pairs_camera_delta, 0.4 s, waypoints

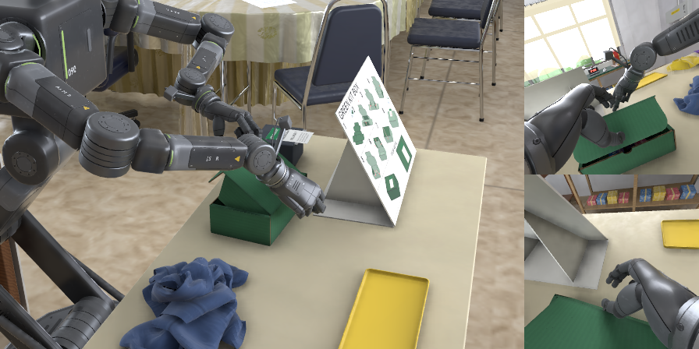R 94 58 1643, 6 34 94, 88 42 -21, 31, tips 15 24 124, 24 70 125, 6 70 125, -10 40 66, -22 39 60. L -51 -49 1666, 25 96 -9, -81 26 53, 60, tips 15 -9 124, 24 -84 126, 6 -84 125, -10 -40 66, -21 -39 60. Base. Camera 869, 0 -89 -46

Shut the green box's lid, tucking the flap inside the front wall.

R: position x=-2 y=+7 z=+6 rotation rx=-0.2 ry=+0.4 rz=-0.1 grip=+1 thumb thumb_x=+0 thumb_y=-1 thumb_z=+0 index index_x=+0 index_y=+0 index_z=+0 middle middle_x=+0 middle_y=+0 middle_z=+0 ring ring_x=+0 ring_y=-1 ring_z=-1 little little_x=+0 little_y=+0 little_z=+0 | L: position x=+13 y=+14 z=+3 rotation rx=+0.0 ry=-0.1 rz=-0.1 grip=-1 thumb thumb_x=-1 thumb_y=-2 thumb_z=+0 index index_x=+0 index_y=+0 index_z=+0 middle middle_x=+0 middle_y=+0 middle_z=+0 ring ring_x=+0 ring_y=+0 ring_z=+0 little little_x=+0 little_y=-1 little_z=+0 | base forward=+0 left=+0 turn_left=+0.0
